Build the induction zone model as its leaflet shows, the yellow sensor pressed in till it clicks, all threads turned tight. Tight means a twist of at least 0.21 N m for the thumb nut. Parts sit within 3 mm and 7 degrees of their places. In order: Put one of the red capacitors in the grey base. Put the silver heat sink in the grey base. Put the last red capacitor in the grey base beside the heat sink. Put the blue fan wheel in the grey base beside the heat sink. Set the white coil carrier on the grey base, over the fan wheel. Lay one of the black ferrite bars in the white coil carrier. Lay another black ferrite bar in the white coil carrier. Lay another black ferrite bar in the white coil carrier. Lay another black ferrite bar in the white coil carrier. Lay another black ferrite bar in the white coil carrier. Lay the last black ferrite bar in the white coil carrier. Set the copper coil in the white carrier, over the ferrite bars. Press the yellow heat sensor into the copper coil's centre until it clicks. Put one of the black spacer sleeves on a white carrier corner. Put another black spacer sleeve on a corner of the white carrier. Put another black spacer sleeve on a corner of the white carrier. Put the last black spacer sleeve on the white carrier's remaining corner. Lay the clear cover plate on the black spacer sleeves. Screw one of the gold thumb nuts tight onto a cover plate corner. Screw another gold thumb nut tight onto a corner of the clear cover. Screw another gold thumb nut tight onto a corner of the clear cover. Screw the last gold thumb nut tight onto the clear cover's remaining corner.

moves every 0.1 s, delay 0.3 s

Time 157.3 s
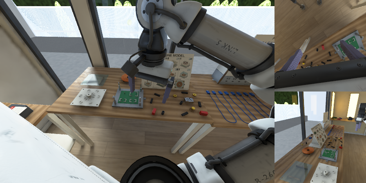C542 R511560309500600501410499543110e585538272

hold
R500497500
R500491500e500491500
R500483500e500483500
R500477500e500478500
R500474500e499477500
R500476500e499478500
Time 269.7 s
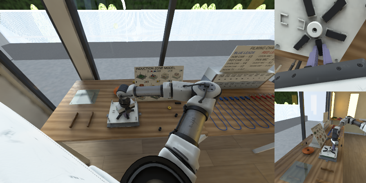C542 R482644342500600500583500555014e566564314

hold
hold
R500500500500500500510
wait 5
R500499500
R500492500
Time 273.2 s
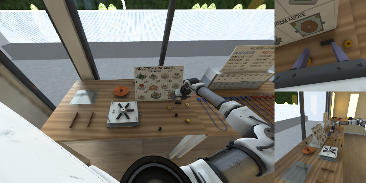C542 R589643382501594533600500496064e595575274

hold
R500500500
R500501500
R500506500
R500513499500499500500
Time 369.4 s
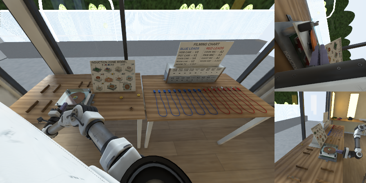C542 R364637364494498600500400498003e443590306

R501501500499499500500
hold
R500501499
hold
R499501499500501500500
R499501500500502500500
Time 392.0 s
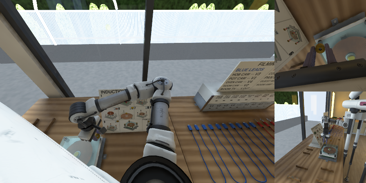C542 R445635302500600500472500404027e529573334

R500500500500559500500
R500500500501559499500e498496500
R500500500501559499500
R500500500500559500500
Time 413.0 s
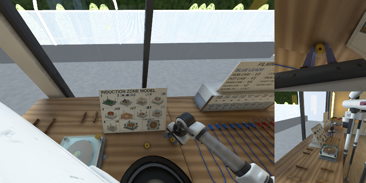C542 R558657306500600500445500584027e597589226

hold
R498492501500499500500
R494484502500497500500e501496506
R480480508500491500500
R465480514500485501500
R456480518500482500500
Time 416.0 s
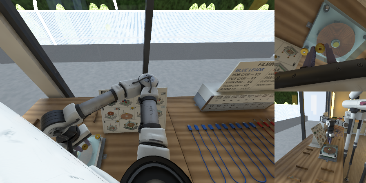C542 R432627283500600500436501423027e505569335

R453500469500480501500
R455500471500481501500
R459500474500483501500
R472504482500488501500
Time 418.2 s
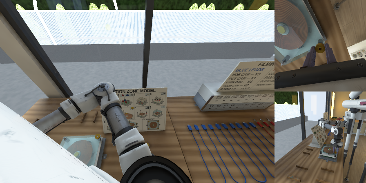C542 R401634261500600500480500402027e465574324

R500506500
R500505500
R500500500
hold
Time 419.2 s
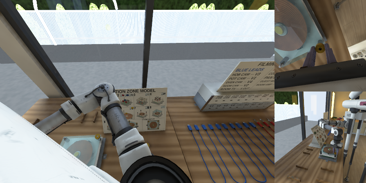C542 R401635261500600500480500402027e464575324

R500500500500557500500
R500500500500558500500
R500500500500558500500
R500500500501558500500e500498500
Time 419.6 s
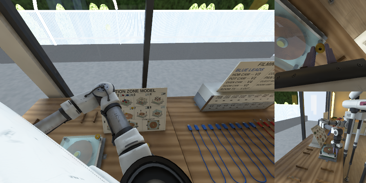C542 R401636261500600500431500427027e465573324

R500500500501559499500
R500500500500559499500
R499500500500558500500
R499500500501558500500
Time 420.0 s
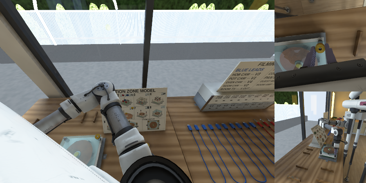C542 R401635261500600500400500505027e465572324

R499500500501559500500
R499500500500559500500
R499500500500558500500e501496500
R499500500501558500500
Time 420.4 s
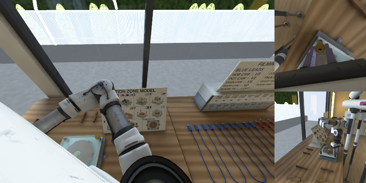C542 R401635261501600500439500579027e465569323

R499500500501558500500
R499500501501559500500e500494499
R499500501501559500500
R499500501501558500500
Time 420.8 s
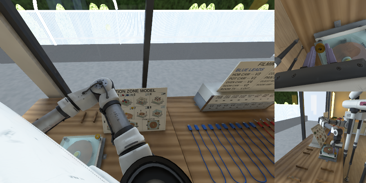C542 R401635261500600499520501598027e465567323

R499500501501558500500
R499500501502559499500e498493498
R499500501502559499500
R499500501501554499500
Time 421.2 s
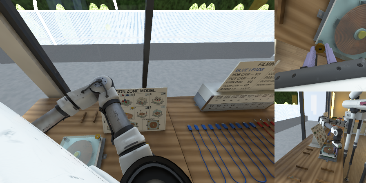C542 R401636260499600499588501548027e465564323

R500500501500534500500
R500500501500513500500
hold
hold
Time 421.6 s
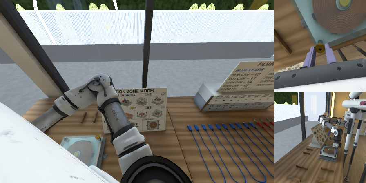C542 R401636260499600499598501478027e465562322

R500500501501500500510
hold
hold
hold
hold
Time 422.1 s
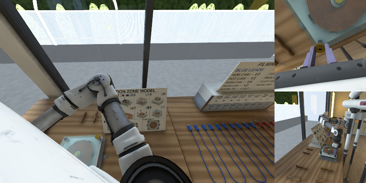C542 R401636260499600500597501476027e465561322

hold
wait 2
R500500500500496499500
R500500500500475499500
R500499500500454500500
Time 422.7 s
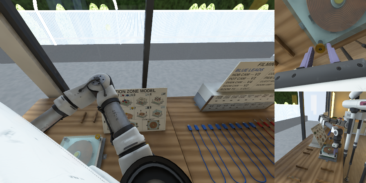C542 R401636261499600500597501476037e465561322

R500499500499443500500
R500500501499441500500
R499500501500441500500
R500500500500441500500
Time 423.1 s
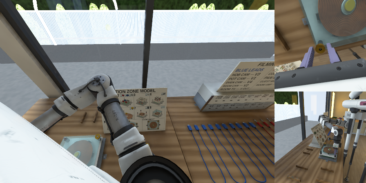C542 R401636261500600500595500532037e465563322

R500500499499441500500
R500500500499441500500
R500500500499441500500
R500500500500441500500
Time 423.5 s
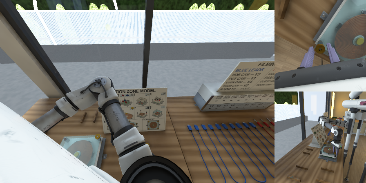C542 R401636261500600500546500589037e465566323

R500500500500441501500
R500500500499441500500
R500500500499442500500
R500500500499442500500e499509500
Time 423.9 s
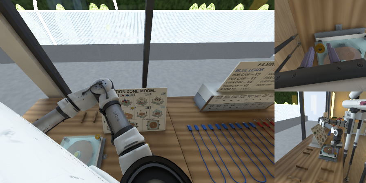C542 R401636261500600500452500588037e465569323

R500500500500441500500
R500501500500441500500
R500500500500441500500
R500500500499441500500
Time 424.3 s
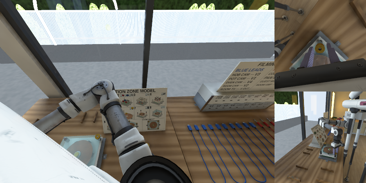C542 R401636261500600500405500531037e465572324

R500500500499441500500
R500500500500441500500
R500500500500441500500
R500500500500441500500
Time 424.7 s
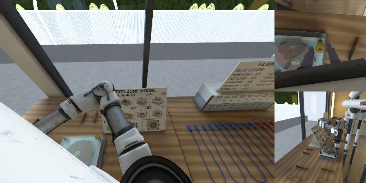C542 R401636261500600500415500447037e465573324

R500500500499441500500
R500500500499445500485
R500500500500466500500
R500500500501487500500
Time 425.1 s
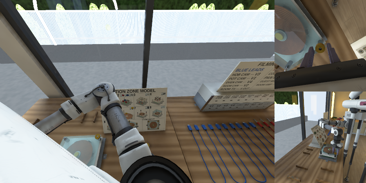C542 R401636261500600500487500401037e465574324

hold
hold
hold
R500500501500505500494
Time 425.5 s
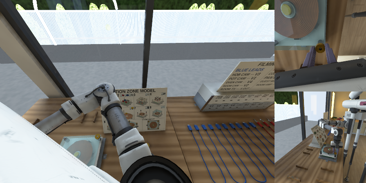C542 R401635261500600500529500404026e464575324

R500500501500525500500e500503500
R500501501500546500500
R499501501500557500500
R499501501501559500500
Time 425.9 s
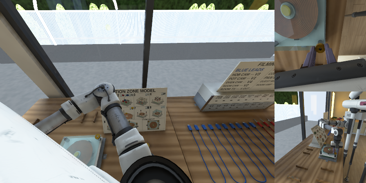C542 R401636261500600500514500401026e465575324

R499501501501559500500
R499501501501559500500
R499501501501559500500
R499501501501559500500e499497499
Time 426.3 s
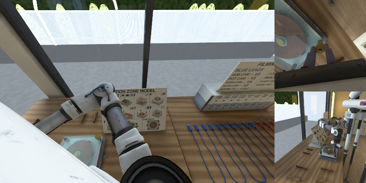C542 R401636261500600500435500424025e465574324

R499501501501560500500
R499501501501560500500
R499501501501559500500
R499501501501559500500
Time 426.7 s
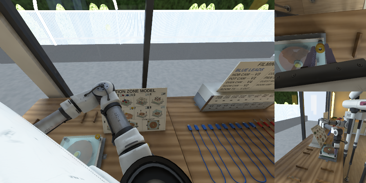C542 R401636261500600500401500513025e465572324

R499501501501559500500e499497499
R499501501501559500500
R499501501501559500500
R499501501501560500500
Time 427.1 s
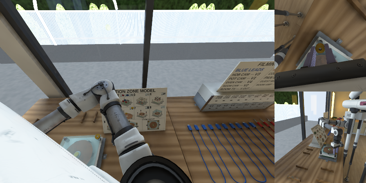C542 R401636261500600500437500577025e465570324

R499501501501560500500
R499501501501559500500
R499501501501559500500
R499501501501559499500e498495498
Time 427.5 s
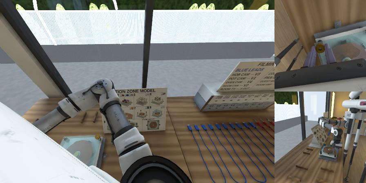C542 R401636261500600499519501598025e465568323

R499501501501559499500
R499501501501559500500
R499501501501560500500
R499501501501556499500
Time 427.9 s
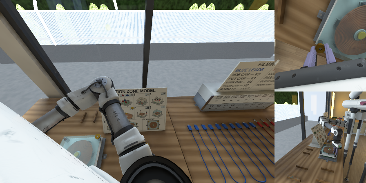C542 R401636261500600499587500549025e465565323

R499500501501535499500
R499500501501513500500
hold
hold
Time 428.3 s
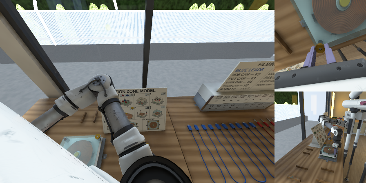C542 R401636261500600499598500478025e465562322

R499500501501500500512
hold
hold
hold
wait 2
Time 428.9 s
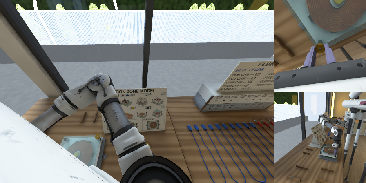C542 R401636261500600500597500476028e465562322

R501500500500495500500
R500501500500475500500
R500501500499454500500
R500500499499444500500
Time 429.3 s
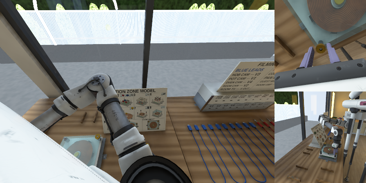C542 R401636261500600500597500476037e465561322

R500500500500442500500
R500500500500441500500e500511502
R500500500499441500500
R500500500499441500500
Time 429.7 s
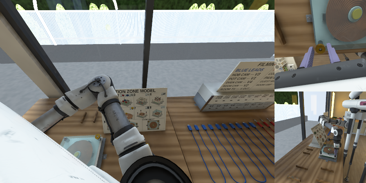C542 R401636261500600500591500541037e465564322

R500500500500441500500
R500500500500441500500
R500500500499441500500
R500500500499441500500
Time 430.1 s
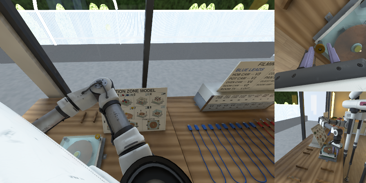C542 R401636261500600500527500596037e465568323

R500500500499441500500
R500500500500441500500
R500500500500441500500
R500500500499441500500
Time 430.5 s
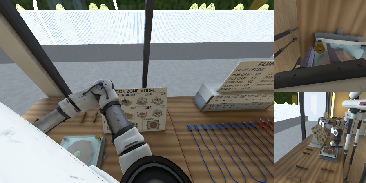C542 R401636261500600500443500582037e465570323

R500500500499441500500
R500500500500441500500
R500500500500441500500
R500500500499441500500
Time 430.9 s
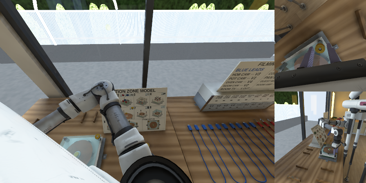C542 R401636261500600500400500509037e465572324

R500500500499441500500
R500500500500442500500
R500500500500442500500
R500500500500441500500
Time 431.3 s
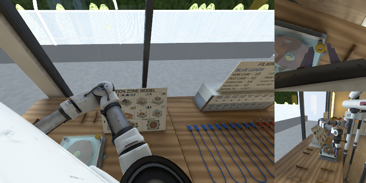C542 R401636261500600500429500429037e465573324

R500500500500445500485
R500500500500465499500
R500500500500487499500
hold
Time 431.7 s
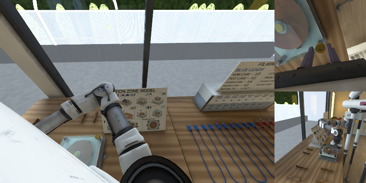C542 R401636261500600500507500400037e465574324

hold
hold
R500501501500504500493
R500501501500524500504e500503500
R500501501500546500500
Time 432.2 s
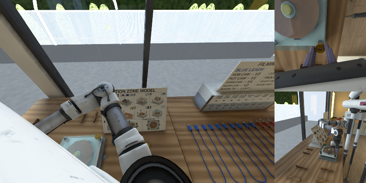C542 R401636261500600500528500404027e464574324

R500501501501557500500
R500501501501559500500
R500501501501560500500
R500501501501559500500e499498499
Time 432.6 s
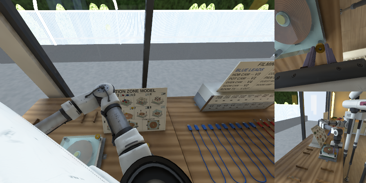C542 R401636261500600500484500401027e464575324

R500501501501559500500
R500501500501559500500
R500501500501559500500
R499501500501559500500
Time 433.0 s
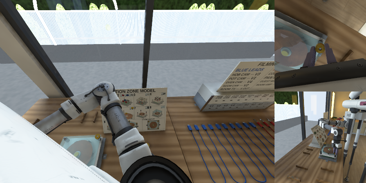C542 R401636261500600500414500449027e465574324

R499501500501559500500
R499501500501559500500e500497500
R499501501500559500500
R499501501500559500500
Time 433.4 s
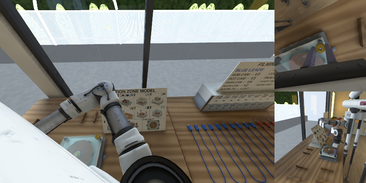C542 R401636261500600500406500534027e464571324

R499501501501559500500
R499501501501559500500
R499501501501559500500e499498499
R499501501501559500500
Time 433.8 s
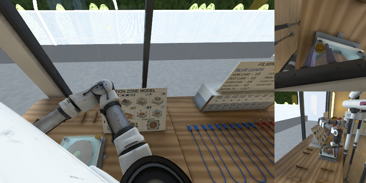C542 R401636261500600500465501594027e465569324

R499501501502559500500
R499501501502559500500
R499501501501559500500
R499500501501559500500
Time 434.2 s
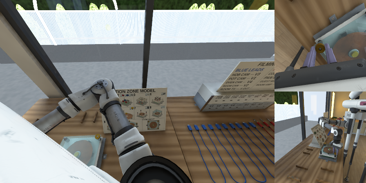C542 R401636261500600499549501587027e465567323

R499500501501559500500
R499500502501555500500
R499500502501535499500
R499500502501513499500
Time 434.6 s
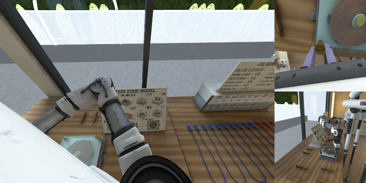C542 R401636260500600500598500518027e465564323

hold
hold
R500500500500500500500
hold
